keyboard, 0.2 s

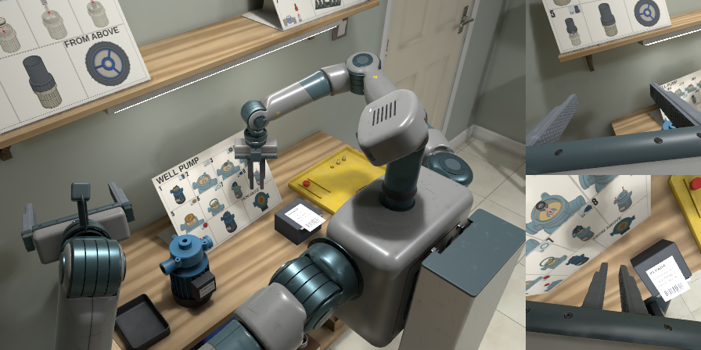R -33 959 1199, 0 100 1, 100 0 0, 20. L -341 543 639, -44 28 85, 89 3 45, 128. Base. Camera 1939, -1 61 79, 100 1 0

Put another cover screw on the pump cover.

R> d32 f10 w35 q7
